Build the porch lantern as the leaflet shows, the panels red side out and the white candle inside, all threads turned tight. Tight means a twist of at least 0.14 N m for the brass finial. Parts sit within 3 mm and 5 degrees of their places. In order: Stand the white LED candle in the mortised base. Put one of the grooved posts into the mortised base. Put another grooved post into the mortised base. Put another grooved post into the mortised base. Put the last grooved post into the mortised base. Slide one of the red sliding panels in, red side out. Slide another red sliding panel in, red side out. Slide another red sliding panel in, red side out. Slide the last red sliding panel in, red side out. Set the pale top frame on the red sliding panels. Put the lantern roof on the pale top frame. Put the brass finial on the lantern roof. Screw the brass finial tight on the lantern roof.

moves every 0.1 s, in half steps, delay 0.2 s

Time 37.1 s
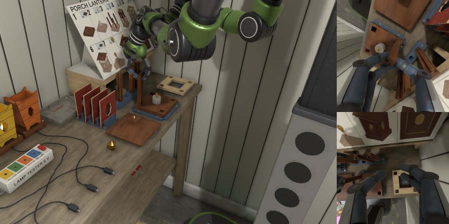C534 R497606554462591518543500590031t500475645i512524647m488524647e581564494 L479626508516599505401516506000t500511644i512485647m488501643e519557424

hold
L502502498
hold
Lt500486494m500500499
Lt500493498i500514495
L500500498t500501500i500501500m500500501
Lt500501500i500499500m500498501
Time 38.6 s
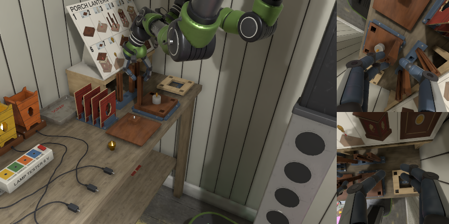C534 R497606554462591518543500590031t500475645i512524647m488524647e581564494 L479624508516599505401515505030t500524644i512474647m488480646e519557424

L470466501501466508500
L466484502501460510500
L464494500501458510500
L462496500503456512500
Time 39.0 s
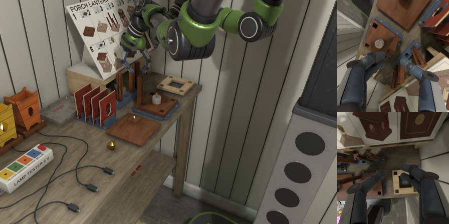C534 R497606554462591518543500590031t500475645i512524647m488524647e581564494 L476617509512599508401512491031t500525645i512476646m488477646e518555426

L462496500503456512500
L464496502501456512500
L464496502501456510500
L466496502501458510500
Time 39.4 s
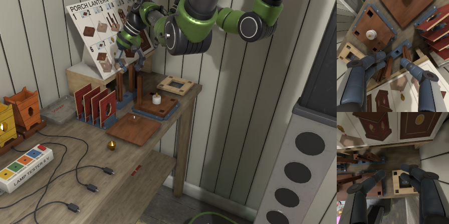C534 R497606554462591518543500590031t500475645i512524647m488524647e581564494 L469616509503599511406507466031t500525645i512476646m488476646e516553429

L468496502503460510500
L472496501501466508500
L474496501501470508500
L482498498501476506500
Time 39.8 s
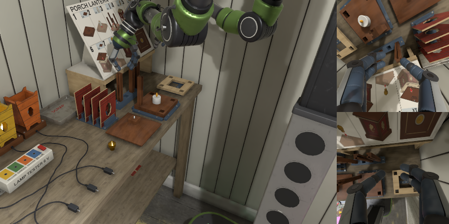C534 R497606554462591518543500590031t500475645i512524647m488524647e581564494 L463616510494599512417502444031t500525645i512476646m488476646e513549434

L490498497
L496498496
hold
hold
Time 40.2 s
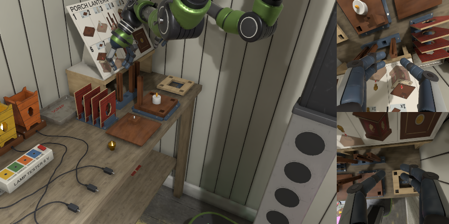C534 R497606554462591518543500590031t500475645i512524647m488524647e581564494 L460616511490599511425500434031t500525645i512476646m488476646e512547437

hold
L502524496
L502548496
L502560496
L500554496
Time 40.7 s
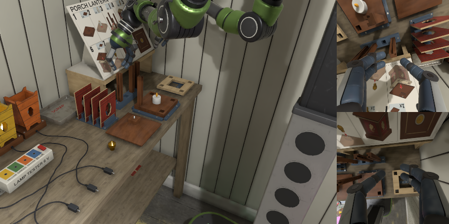C534 R497606554462591518543500590031t500475645i512524647m488524647e581564494 L459618511490599511425500433031t500525645i512476646m488476646e512546438

L502536496
hold
hold
hold
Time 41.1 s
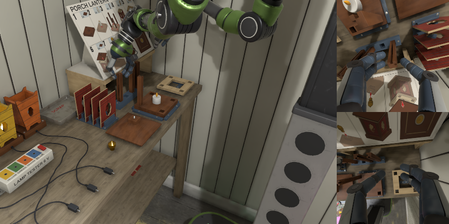C534 R497606554462591518543500590031t500475645i512524647m488524647e581564494 L459627511490599511425500433031t500525645i512476646m488476646e511545440

hold
hold
Lt500495500i500505500m500504500
hold
Lt500495500i500505500m500504500
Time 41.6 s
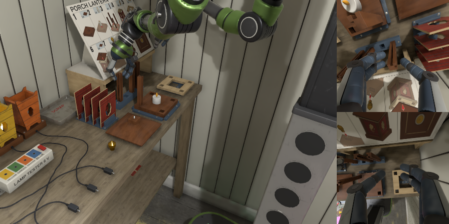C534 R497606554462591518543500590031t500475645i512524647m488524647e581564494 L460627510490599511425500433030t500524645i512477647m488477646e511545440

Lt500495500i500505500m500504500
Lt500495500i500505500m500504500
Lt500495500i500505500m500504500
Lt500495500i500505500m500505500
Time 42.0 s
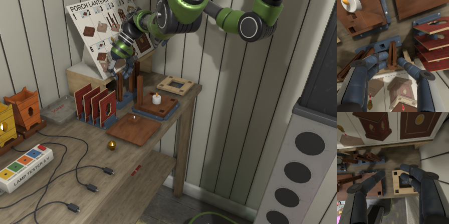C534 R497606554462591518543500590031t500475645i512524647m488524647e581564494 L460627510490599511425500433017t500517645i512483647m488482646e511545440

Lt500495500i500505500
Lt500501500i500505500m500499500
Lt500501500i500505500m500499500
Li500505500
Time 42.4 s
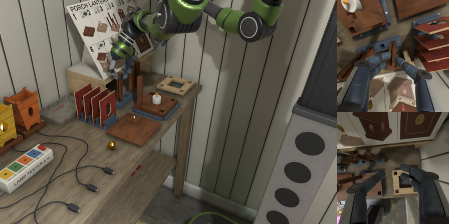C534 R497606554462591518543500590031t500475645i512524647m488524647e581564494 L460627510490599511425500433011t500514646i512489647m488483647e511545440

Li500505500
Lt500495498i500503499m500504499
Lt500487494i500508496m500511496
Lt500480490i500512493m500517493
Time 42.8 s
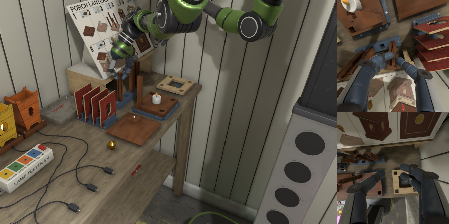C534 R497606554462591518543500590031t500475645i512524647m488524647e581564494 L460627510490599511425500433009t500514646i512494647m488483647e511545440

Lt500481490i500512493m500518492
L500492496t500483492i500508496m500520492
L500482496i500503499
L500464496i500501500m500522491
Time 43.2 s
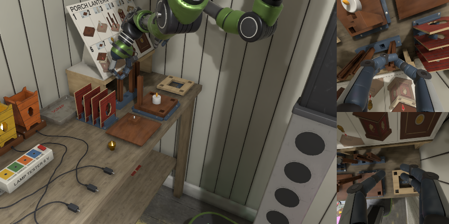C534 R497606554462591518543500590031t500475645i512524647m488524647e581564494 L460627511490599511425500434000t500509643i512503642m488483647e511545440

L500442496i500505497m500521491
L502440496
L502458496
Lt500485493i500505498m500521492
